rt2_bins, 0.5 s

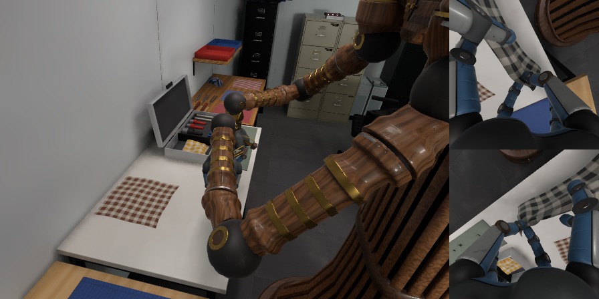R 488 -246 971, -4 -1 -100, 98 20 -4, 0, tips 0 -9 179, 116 0 177, 0 11 180, -116 0 176. L 490 -48 972, -3 -1 -100, -98 -20 3, 0, tips 0 8 179, 115 0 177, 0 -11 179, -115 0 177. Base. Camera 363 699 1640, 14 -84 -53, -98 -20 6

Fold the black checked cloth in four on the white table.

0 150 128 99 119 172 127 255 128 128 128 128 128 128 128 128 128 128 128 128 150 128 99 120 173 128 255 128 128 128 128 128 128 128 128 128 128 128 128 128 128 128
